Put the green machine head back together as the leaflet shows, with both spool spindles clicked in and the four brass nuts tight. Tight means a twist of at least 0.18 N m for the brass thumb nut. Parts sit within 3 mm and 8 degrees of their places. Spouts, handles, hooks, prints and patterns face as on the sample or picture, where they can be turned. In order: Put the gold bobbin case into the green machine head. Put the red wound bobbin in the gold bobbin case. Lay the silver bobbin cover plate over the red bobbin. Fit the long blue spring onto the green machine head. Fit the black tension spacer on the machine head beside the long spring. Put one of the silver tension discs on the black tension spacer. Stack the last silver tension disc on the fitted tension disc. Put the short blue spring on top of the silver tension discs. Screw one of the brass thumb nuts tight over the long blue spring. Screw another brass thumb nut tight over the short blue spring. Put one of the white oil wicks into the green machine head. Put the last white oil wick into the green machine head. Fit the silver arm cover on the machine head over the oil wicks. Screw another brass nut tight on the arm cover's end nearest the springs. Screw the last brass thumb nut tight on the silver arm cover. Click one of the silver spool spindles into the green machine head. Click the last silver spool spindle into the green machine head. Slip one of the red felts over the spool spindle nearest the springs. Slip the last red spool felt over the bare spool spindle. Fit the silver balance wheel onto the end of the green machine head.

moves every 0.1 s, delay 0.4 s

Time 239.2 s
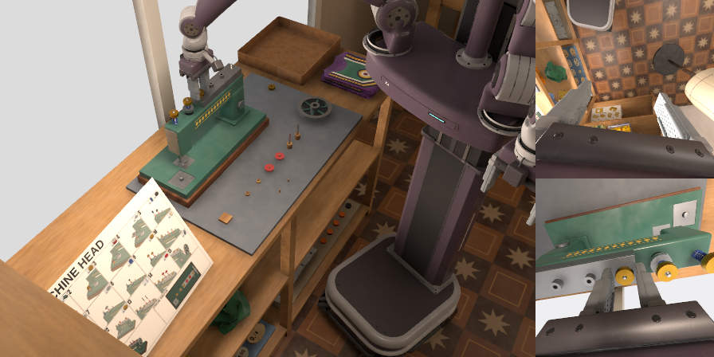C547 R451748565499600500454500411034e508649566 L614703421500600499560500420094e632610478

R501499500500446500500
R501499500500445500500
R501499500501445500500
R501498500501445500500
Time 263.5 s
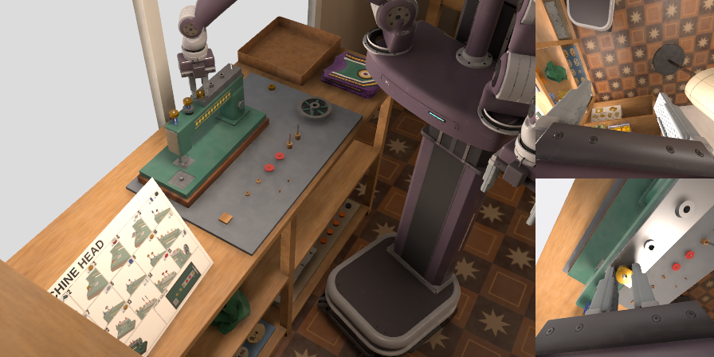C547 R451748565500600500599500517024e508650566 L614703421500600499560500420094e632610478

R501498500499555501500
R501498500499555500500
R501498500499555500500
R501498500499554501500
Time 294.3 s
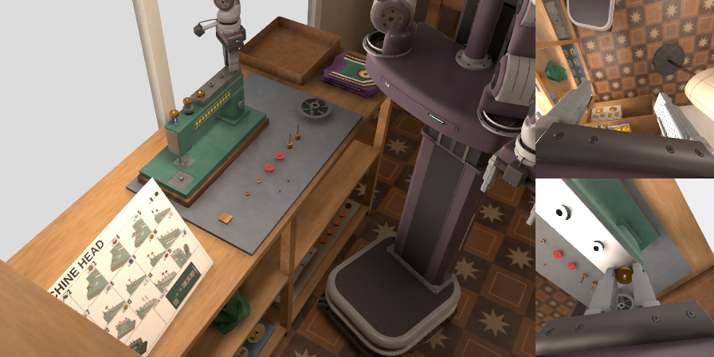C547 R473748597500600500456500590025e519640584 L614703421500600499560500420094e632612479

R501499500500500500500
hold
R501499500500500500510
R501499500500500500508
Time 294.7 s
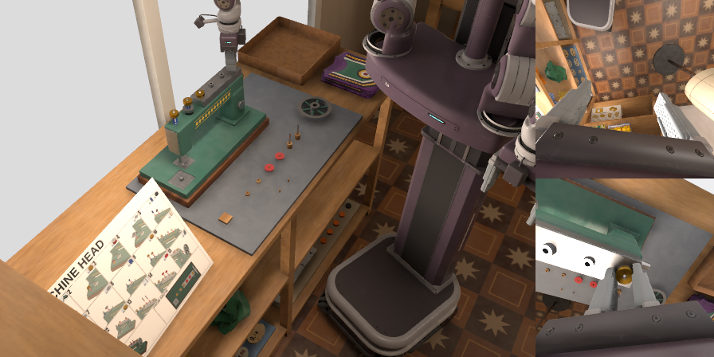C547 R473748597500600500504500600025e519640584 L614703421500600499560500420094e632612479

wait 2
R502498499500496500500
R502498499500477500500
R501499500500456500500
R501499500501447500500
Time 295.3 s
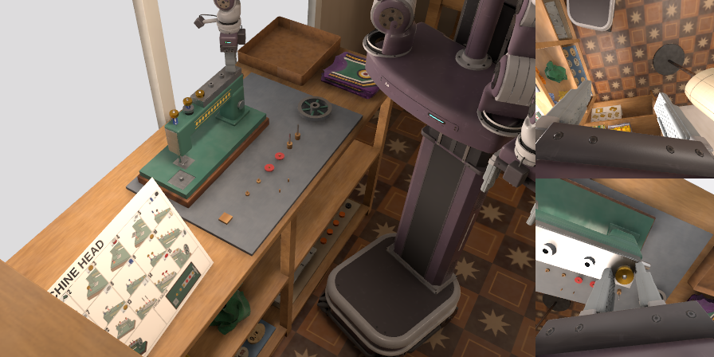C547 R473748597500600500504500600033e519640584 L614703421500600499560500420094e632612479

R501499500501445500500
R501499500500445500500
R501499500500446500500
R501499500501445500500
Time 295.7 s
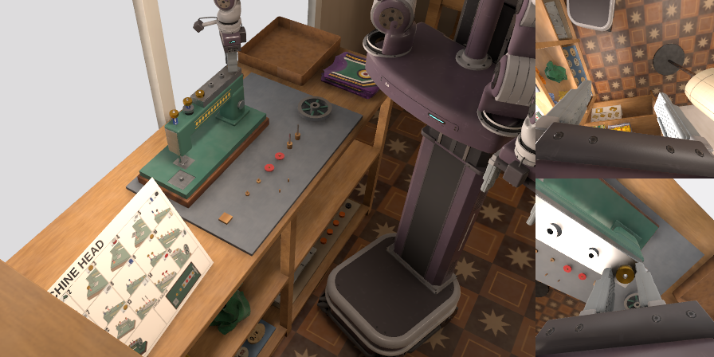C547 R473748597500600500470500595033e519640584 L614703421500600499560500420094e632612479

R502499500501445500500
R502499500500445499500
R501499500500445499500
R501499500501446500500
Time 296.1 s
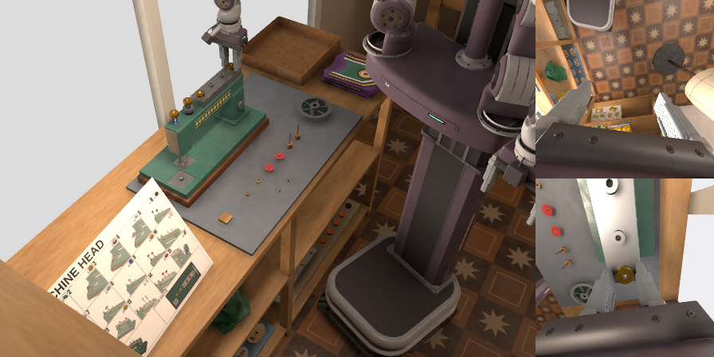C547 R473748597499600500409500542033e519640584 L614703421500600499560500420094e632612479

R501499500501445500500
R501499499500445500500
R501499500500445500500
R501499500501445500500
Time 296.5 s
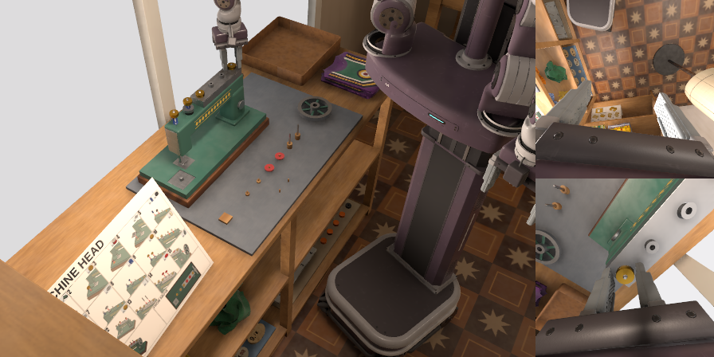C547 R473748597500600500408500460033e519640584 L614703421500600499560500420094e632612479

R501499500501446500500
R501499500501446500500
R501499500501445500500
R502499500501445500500
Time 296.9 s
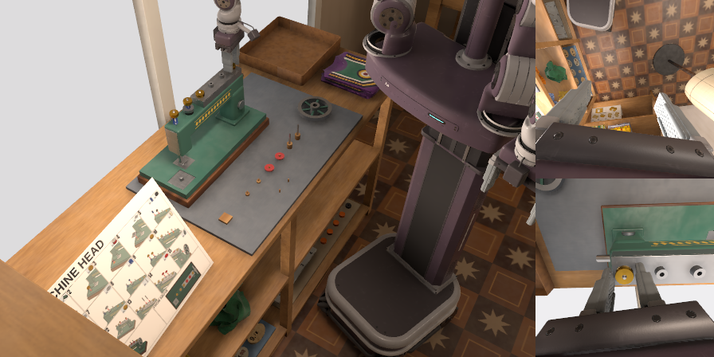C547 R473748597500600499469499405033e519640584 L614703421500600499560500420094e632612479

R502499500501445499500
R501499500501445499500
R501499499500445500500
R501499500500446500500
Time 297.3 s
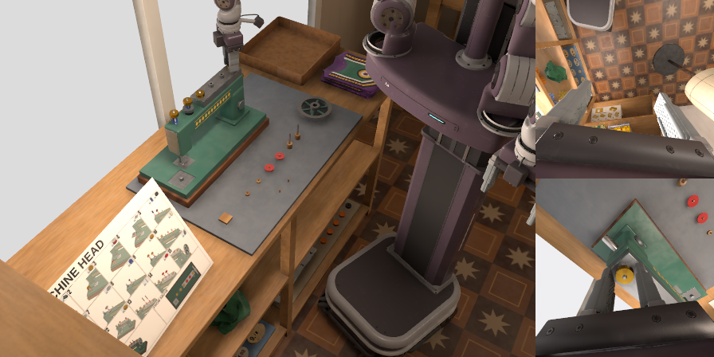C547 R473748597499600500549500413033e519640584 L614703421500600499560500420094e632612479

R501499500501446500500
R501499500501445500500
R501499500500449500500
R501499500500469500500
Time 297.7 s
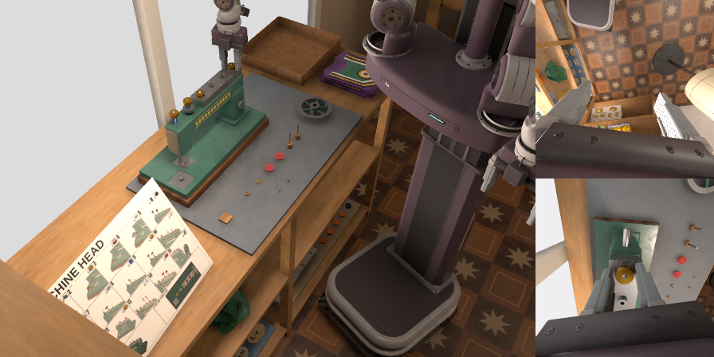C547 R473748597500600500598500479033e519640584 L614703421500600499560500420094e632612479

hold
R502498500500498500500
R502498500500500500477
hold
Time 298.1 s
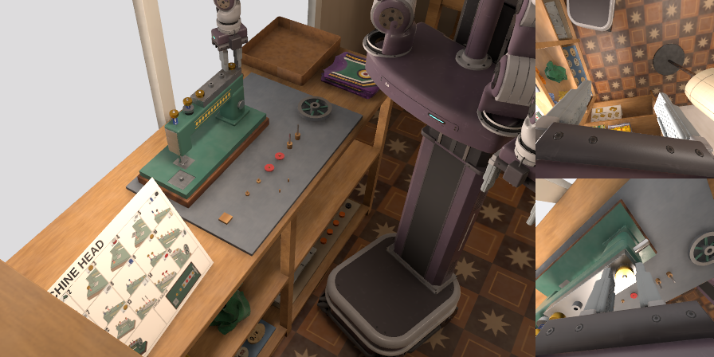C547 R473748597500600500583500556033e519640584 L614703421500600499560500420094e632612479

hold
hold
R501499500500504500493
R501499500500523500500
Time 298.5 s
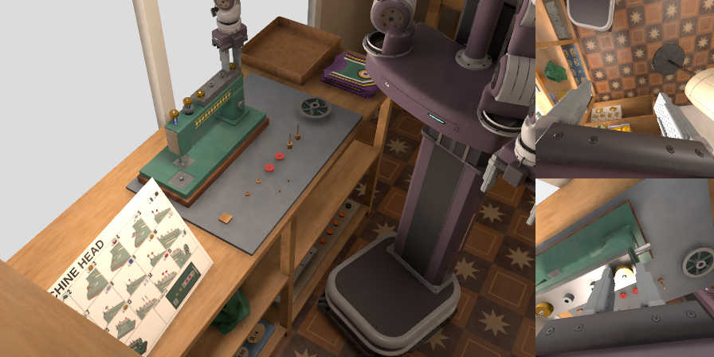C547 R473748597500600500577500564031e519640584 L614703421500600499560500420094e632612479

R501499500500544501500
R501499500500553501504
R501499500499554501500
R501499500499555501500
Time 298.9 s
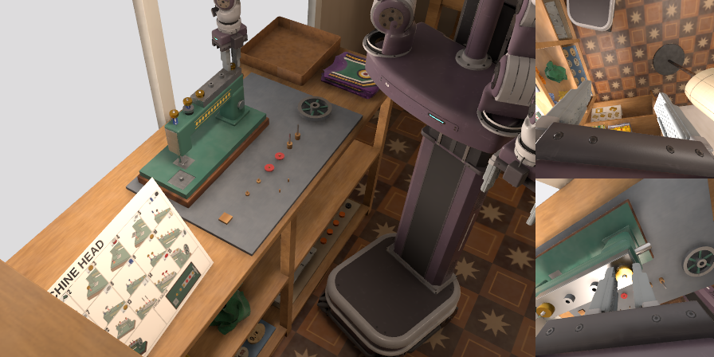C547 R473748597500600500579500562025e519640584 L614703421500600499560500420094e632612479

R501499500499555501500
R501499500499555500500
R502499500499555500500
R502499500500555500500
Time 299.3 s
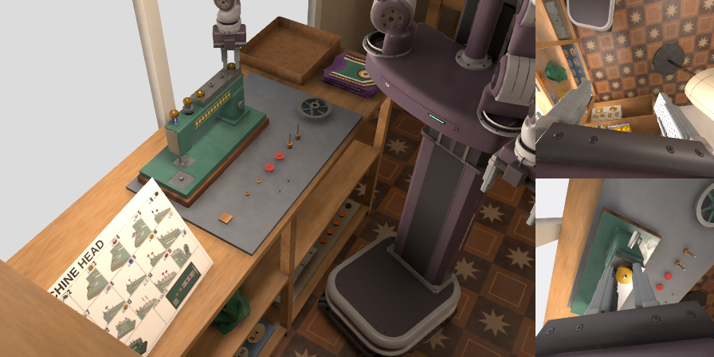C547 R473748597500600500600500503025e519640584 L614703421500600499560500420094e632612479

R502499500500555500500
R502499500499555501500
R502499500499554501500
R502499500499554500500
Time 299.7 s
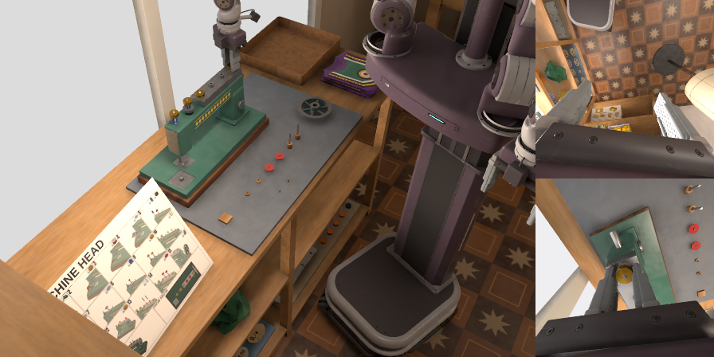C547 R473748597500600500569500428025e519640584 L614703421500600499560500420094e632612479

R502499500499555500500
R502499500499555500500
R502499499499555501500
R501499499499555501500
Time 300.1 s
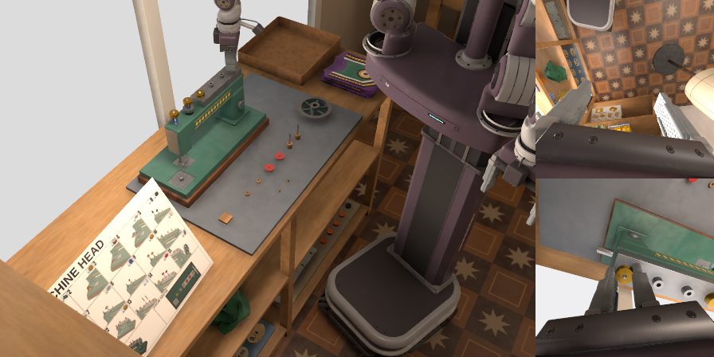C547 R473748597499600500493500400025e519640584 L614703421500600499560500420094e632612479

R501499500499555501500
R501499500499555501500
R501499500499555501500
R501499500499555501500
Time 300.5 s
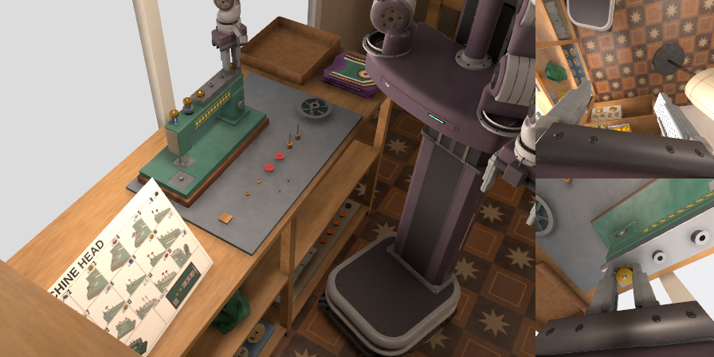C547 R473748597500600500415500447025e519640584 L614703421500600499560500420094e632612479

R501499500500555501500
R501499500500554500500
R501499500500554500500
R501499500500555501500
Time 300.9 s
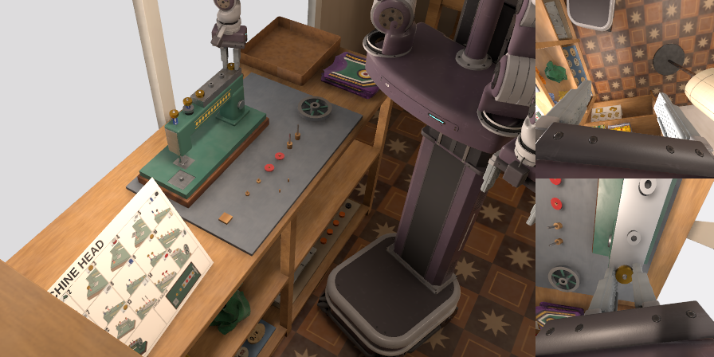C547 R473748597500600500404500528025e519640584 L614703421500600499560500420094e632612479

R501498500499551501500
R501498500500532501500
R501498500500511500500
hold
